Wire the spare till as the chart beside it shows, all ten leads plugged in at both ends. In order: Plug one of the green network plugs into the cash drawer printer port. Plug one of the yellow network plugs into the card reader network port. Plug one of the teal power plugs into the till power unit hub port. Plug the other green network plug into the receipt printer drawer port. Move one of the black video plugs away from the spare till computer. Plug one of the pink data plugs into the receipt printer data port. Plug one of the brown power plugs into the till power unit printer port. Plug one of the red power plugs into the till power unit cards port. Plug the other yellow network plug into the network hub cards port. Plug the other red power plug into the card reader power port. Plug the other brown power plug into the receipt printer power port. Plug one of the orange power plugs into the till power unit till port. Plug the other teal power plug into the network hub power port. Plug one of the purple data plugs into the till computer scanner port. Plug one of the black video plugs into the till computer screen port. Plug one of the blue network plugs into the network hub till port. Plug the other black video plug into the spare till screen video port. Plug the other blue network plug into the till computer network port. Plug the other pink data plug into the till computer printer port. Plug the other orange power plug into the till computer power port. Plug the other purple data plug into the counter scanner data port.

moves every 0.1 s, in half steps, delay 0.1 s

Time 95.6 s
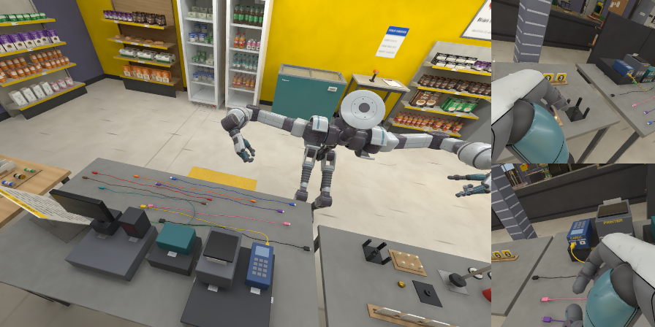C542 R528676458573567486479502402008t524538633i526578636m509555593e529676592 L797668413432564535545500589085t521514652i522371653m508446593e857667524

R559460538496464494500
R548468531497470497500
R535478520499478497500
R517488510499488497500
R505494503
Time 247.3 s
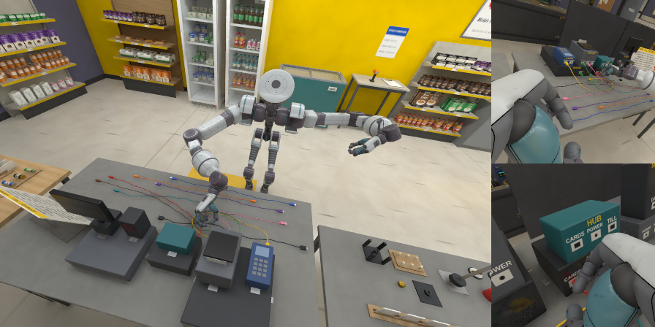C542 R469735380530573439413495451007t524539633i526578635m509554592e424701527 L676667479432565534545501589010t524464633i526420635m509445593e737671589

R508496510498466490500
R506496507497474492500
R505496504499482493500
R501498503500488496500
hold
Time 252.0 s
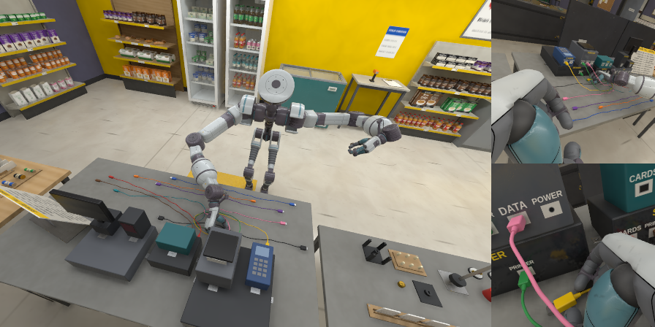C542 R488753374556569455438500422014t524534633i526583635m508554593e428707524 L676667479432565534546501589010t524464633i526420635m509445593e737670589

hold
hold
R500502500
Rm501500500
Rt501500501
Rt500500501
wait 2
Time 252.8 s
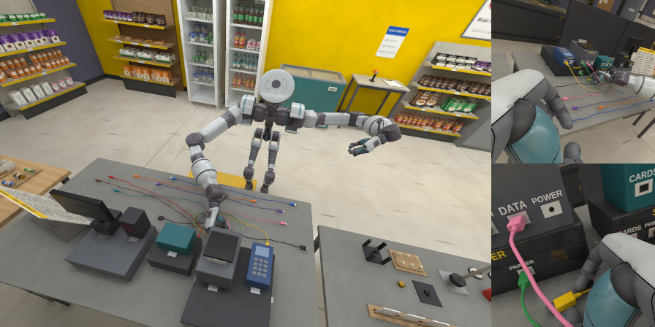C542 R488753374556569455438500422014t524534634i526583635m509554593e428708524 L676667479432565534546501589010t524464633i526420635m509445593e737670589

R494502504500504500500
R490502508500506500500e491500509
R486502511500508500500t500500499e491500511
R483500512500508500500
R485502513500508500500m499500500
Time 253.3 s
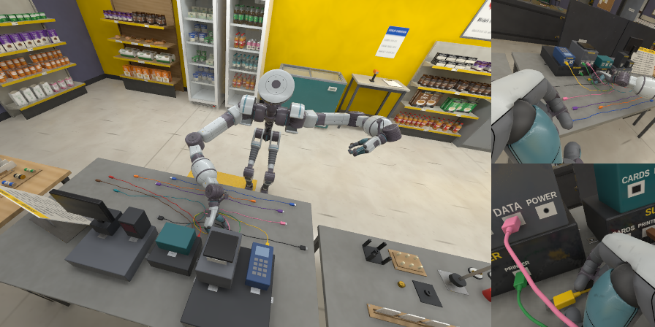C542 R486753375554570453435500424014t525534633i526583635m509554593e427708526 L676667479432565534546501589010t524464633i526420635m509445593e737670589

R486502511500508500500
R486502511500508500500
R486500511500508500500t499499500
R486500511500508500500
R489498510498508499500
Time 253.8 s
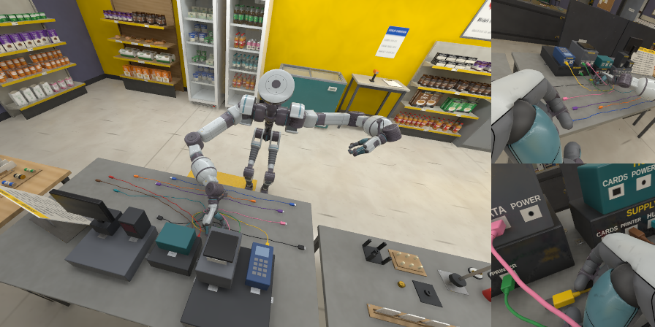C542 R482753378551570450430500429014t525534633i526583635m508554593e425709528 L676667479432565534546501589010t524464633i526420635m509445593e737670589

R495492506t499500500m501500500
R498486504t499500500
R500480500
R500480500
hold
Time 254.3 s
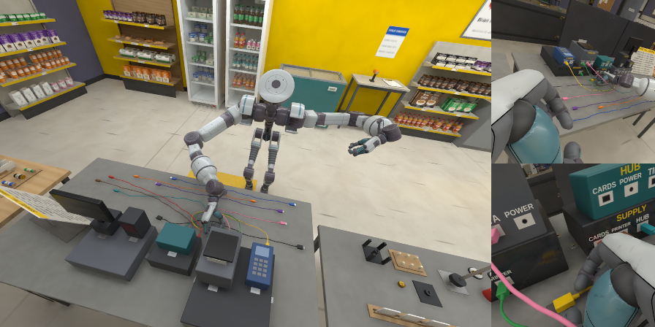C542 R481751379549569447427499431015t524533633i526583635m509554593e424709530 L676667479432565534546501589010t524464633i526420635m509445593e737670589

hold
R500500500
hold
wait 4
R500498500
hold
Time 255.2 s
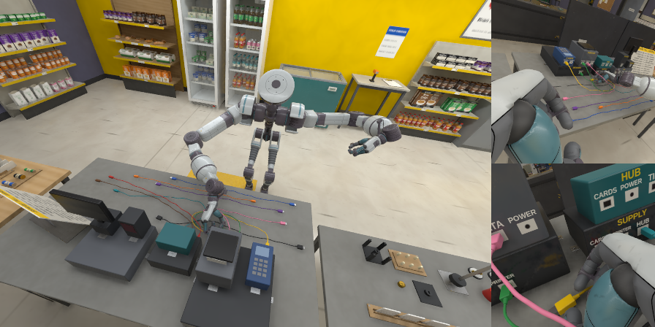C542 R481749379549569447428499431015t524533633i526583635m509554593e424709530 L676667479432565534546501589010t524464633i526420635m509445593e737670589

hold
hold
R502502496502492501500e498486495
R503502493502486501500e498482495
R506500487500476500500e499478493
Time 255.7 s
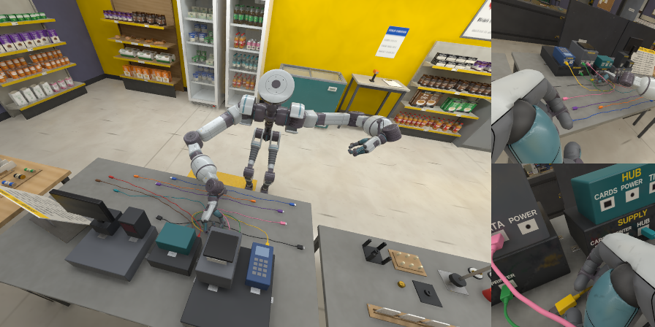C542 R481749379550570449429500430015t524533633i526583635m509554593e424708530 L676667479432565534546501589010t524464633i526420635m509445593e737670589

R509502486501470498500e501472489
R509500484500468500500e503468484
R509500484500470500500e505464480
R508502488500476500500e507474481
R504502491500482500500e507482485
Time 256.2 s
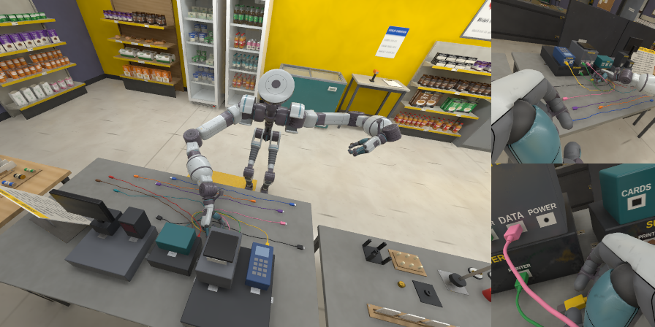C542 R484750376562570463449500414015t524533633i526583635m509554593e425699525 L676667479432565534546500589010t524464633i526420635m509445593e737671589

R503508495500490500500
R499512497
R500520500
R500518500
R500510500
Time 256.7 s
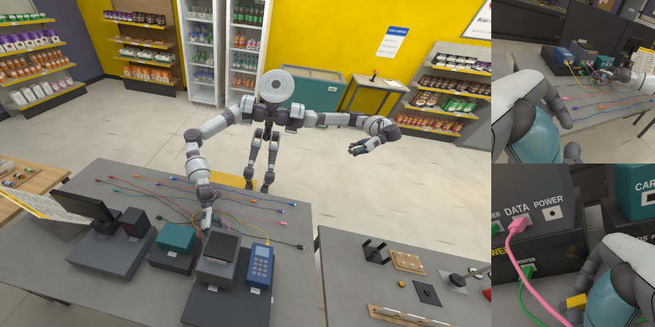C542 R484752375564570467455500411015t524533633i526583635m509554593e426700524 L676667479432565534546501589010t524464633i526420635m509445593e737671589

hold
Rt501500500
R500502500m499500500
hold
hold
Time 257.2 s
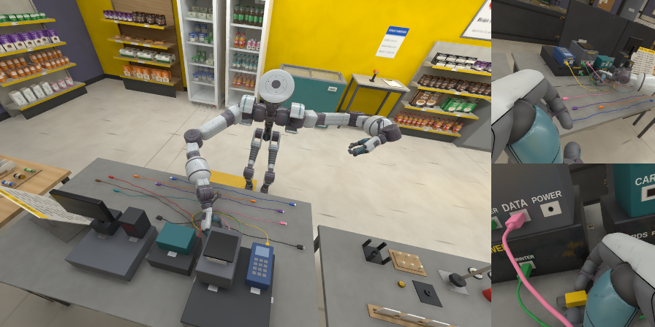C542 R484753375564570467454500411015t524534633i526583635m509554593e426700524 L676667479432565534546501589010t524464633i526420635m509445593e737671589

Rt500501500i500498500
Rt499505500i500495500
hold
Ri501495500
Ri501495500
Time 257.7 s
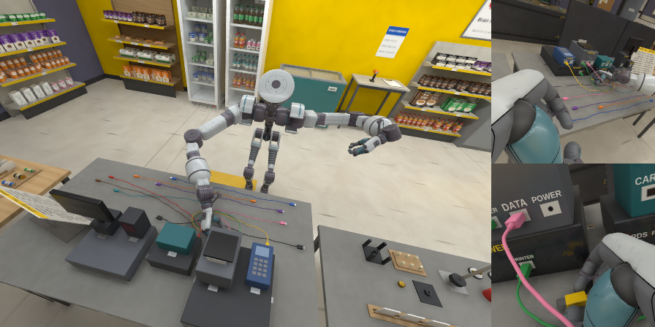C542 R484753375564570467454500411009t524537633i526579635m508554593e426700524 L676667479432565534546501589010t524464633i526420635m509445593e737671589

Rt501501499i501496498
Rt501509496i502489495m501500497
Rt502517492i503483491m501500496
R500500500t502516493i503484492m501500496
R497488503i502486494m500500496
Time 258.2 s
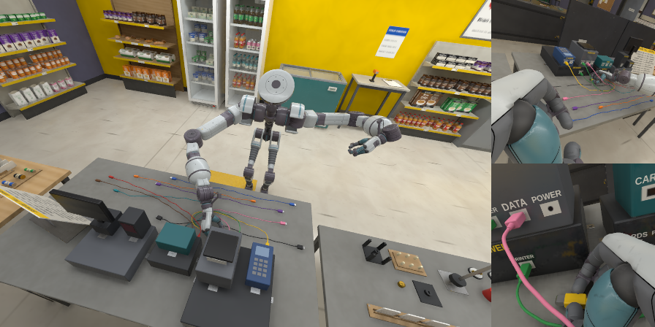C542 R484753375564570467454500411003t525540632i527573634m509554590e426700524 L676667479432565534546501589010t524464633i526420635m509445593e737671589

R491476505500504500500t500511496i501490496m500500496
R486468507500508500500t500510496m500500496
R481468509500512500500t501511495i502489495m500500496
R473470510500518500500m500500496
R468474512500524500500e484500521
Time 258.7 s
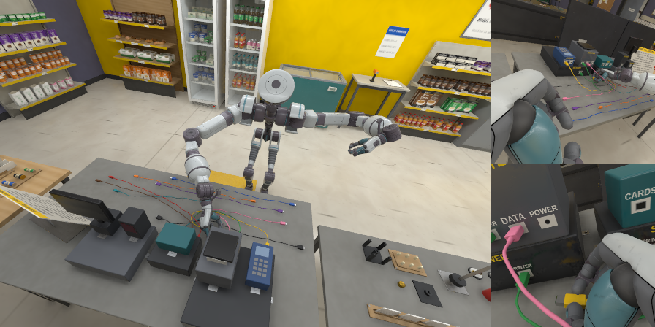C542 R482748376562570464450500413003t524540633i527573635m509554584e423699527 L676667479432565534546501589010t524464633i526420635m509445593e737671589

R465476510500528500500t501513495i502488495m500501497e485500519
R467476509500526500500t502515493i503486493e488500517
R472480507500522500500t502518492i503484491m500501498e490500513
R480484506500516500500t502517492m500501498e494502508
R489494504500508500500e498504504
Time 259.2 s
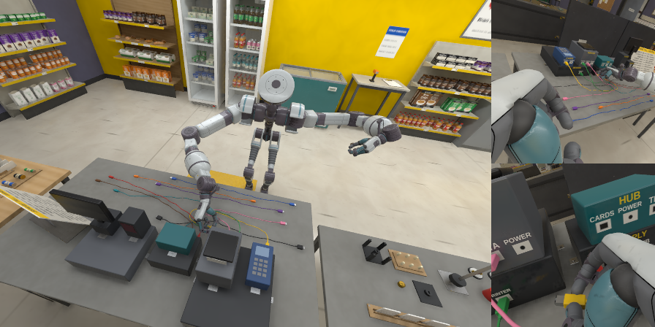C542 R473742378553570452433500426003t524540633i527572635m509555579e420699531 L676667479432565534546501589010t524464633i526420635m509445593e737670589

Rt502514493i503487493e499502502
Rt501511495i502489495
hold
hold
hold
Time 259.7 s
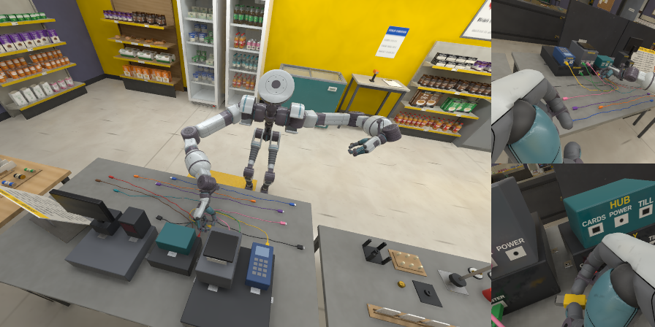C542 R472741379551570450430500428003t524540633i527572636m509556578e419699532 L676667479432565534546501589010t524464633i526420635m509445593e737671589

R495496502500508500500
R491490505500514500500
R488484508502524501500
R482480510502530501500
R480476511502534501500t501513494i502488493m500500501e505498494
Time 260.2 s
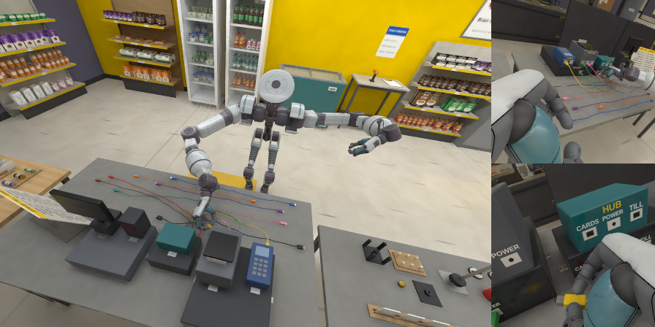C542 R469739380547570446424500435003t524540633i527572636m509556578e419700532 L676667479432565534546501589010t524464633i526420635m509445593e737671589

R477476511503536503500t502515493i503486492e508492488
R480474511503538503500t502517492i503484491e510488483
R481476509504540502500t503520490i504481489
R480478506504540502500t503522488i505480487
R480480504505538503500t503524487i505478486
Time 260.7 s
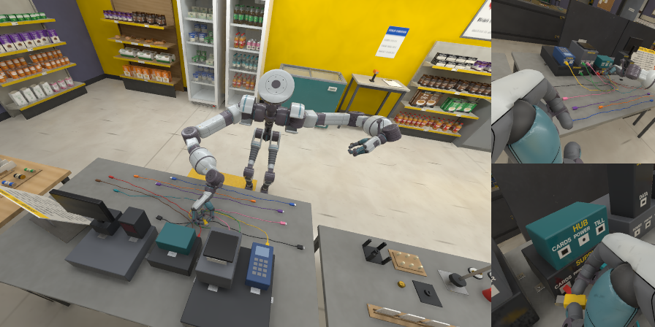C542 R463732382525571434406501465003t524541633i527572635m509556579e422699528 L676667479432565534546501589010t524464633i526420635m509445593e737671589

R482484501507538503500
R483488499507538503500e536488455
R486492496507540503500
R486492496509540504500
R488492492510538502500
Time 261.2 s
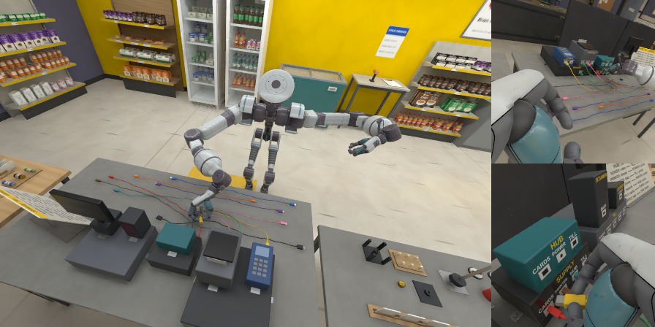C542 R458729382505574433400500493003t524541633i527572635m509556579e429698520 L676667479432565534546500589010t524464633i526420635m509445593e737671589

R486494491510538502500
R487496490510538502500e556484451
R489498491510536502500
R490496489508530502500
R491500485507524503500
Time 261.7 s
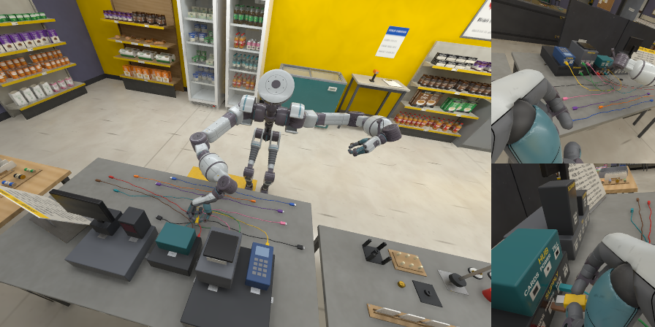C542 R453728381484579441403499525003t524541633i527572635m509556579e441695508 L676667479432565534546500589010t524464633i526420635m509445593e737670589

R490498478505516503500t503523488i505479487m500500499
R493500477
R494498484t503520490i504481489
Rt502516492i503485491m500500499
Rt501512495i502489494
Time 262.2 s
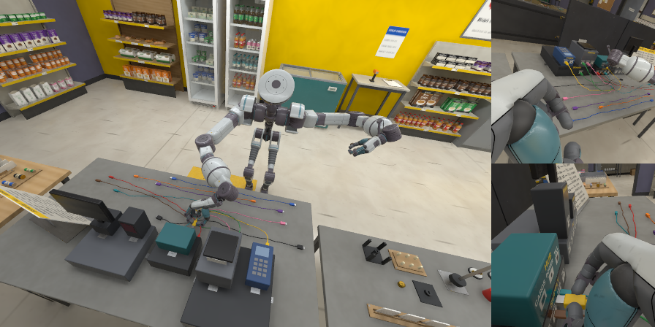C542 R451728377476581447407497536003t524541633i527572636m509556578e450694501 L676667479432565534546500589010t524464633i526420635m509445593e737670589

Rt501511495
hold
R501502498498500499500m500500501
R500502491497500497500
R498500486498500495500
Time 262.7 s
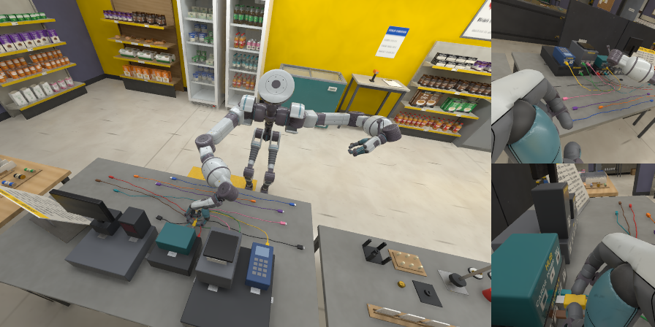C542 R451728376477581446407497536003t524541633i527572636m509556578e450694501 L676667479432565534546501589010t524464633i526420635m509445593e737670589

R497498483
R498500486
R497500488
R499500488
R499498488
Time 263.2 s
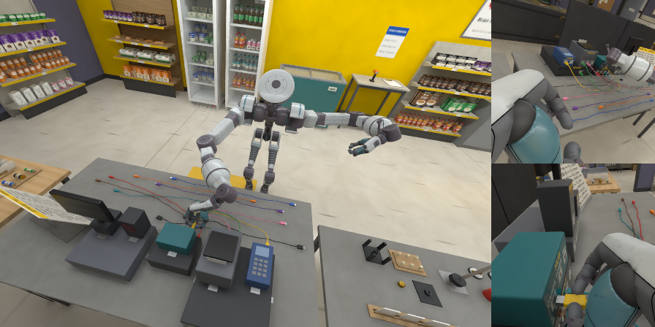C542 R450728373478581446407499536003t524541633i527572636m509556578e453693500 L676667479432565534546501589010t524464633i526420635m509445593e737670589

R499500493
hold
Rt502514494i503487493
Rt502516492i503485491
Rt503518491i504482490
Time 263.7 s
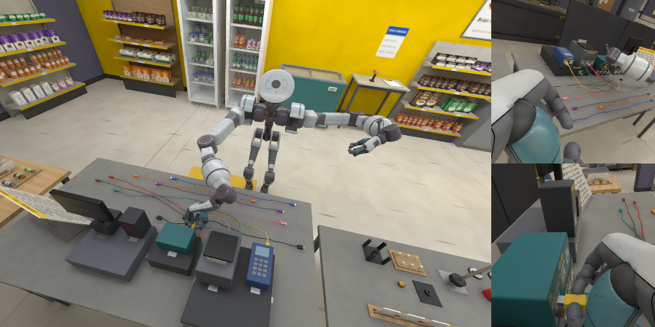C542 R450728372478581445407499536003t524541633i527573636m509556578e454693499 L676667479432565534546501589010t524464633i526420635m509445593e737670589

Rt503522488i504479487
R500502496t503519490i504481489
R500502491t503522488i504479487
R499502488t504524487i505477486
R500502487
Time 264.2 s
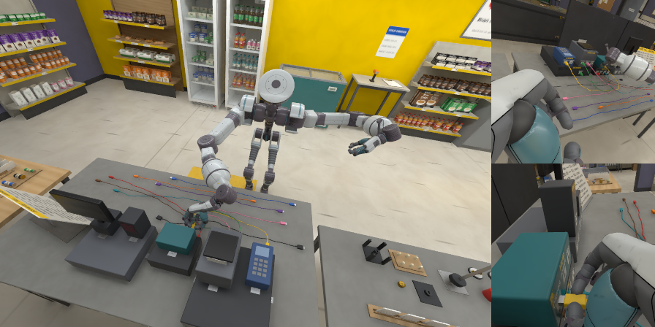C542 R450728371478581445407499536003t524541633i528573636m509556578e455693498 L676667479432565534546501589010t524464633i526420635m509445593e737670589

R499502488
R500502487
R499504484
R499504482e512490492
R499504482
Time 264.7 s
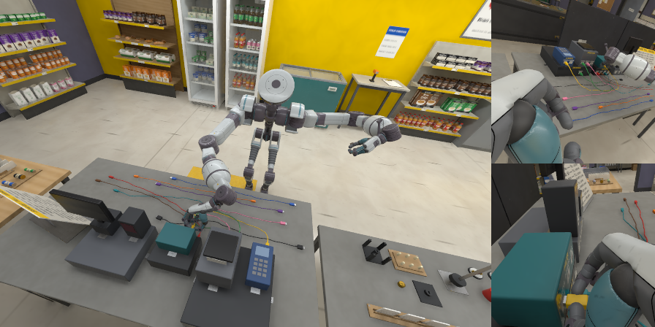C542 R450728369478581445407499536003t522542633i527573636m509556578e457693498 L676667480432565534546501589010t524464633i526420635m509445593e737670589

R499504484
hold
hold
R500504491
R500502496
R500502500
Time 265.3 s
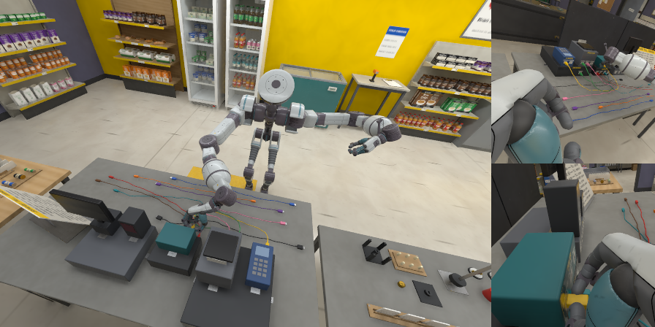C542 R450728368478581445407499536002t521542633i527573636m509556578e458692497 L676667480432565534546501589010t524464633i526420635m509445593e737671589

R501502503
R501502503
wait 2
R504502502t502512494i502488493
R504502500t499500500i500499500
Rt500499500i500501500
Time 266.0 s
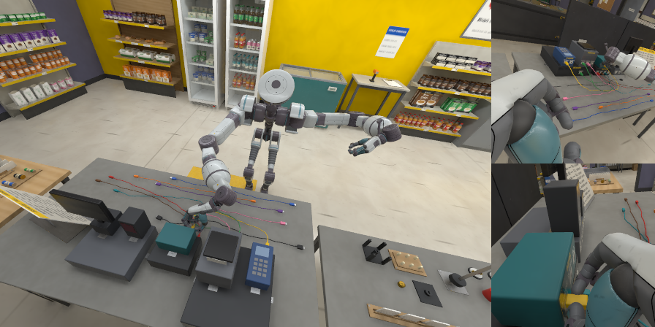C542 R450728369478581445407499536003t522541633i527573636m509556578e457692497 L676667479432565534545501589010t524464633i526420635m509445593e737671589

hold
Rt500499500i500501500
R502498501t500499500
R503488503t500495500i500504499m500500501
R504472506t501495500i499506498m500499506
